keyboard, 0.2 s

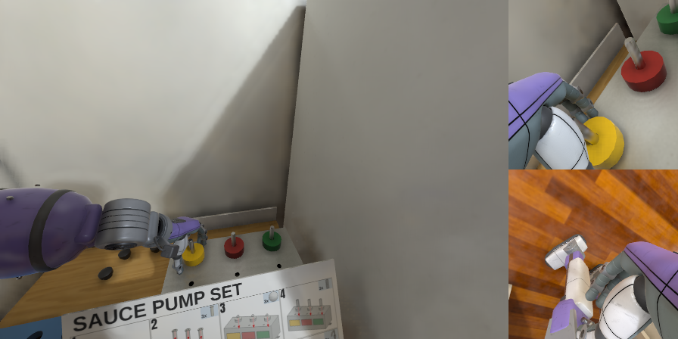R 187 859 -250, -28 50 82, -23 79 -57, 30, tips 15 25 124, 21 69 125, 4 69 126, -12 70 122. L -166 404 308, 0 100 0, -32 0 -95, 75, tips 15 1 124, 23 -89 126, 7 -90 125, -10 -40 66. Base. Camera 1331, 0 45 89, 100 0 0

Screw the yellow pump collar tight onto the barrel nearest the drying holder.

L> w1 q11 x4
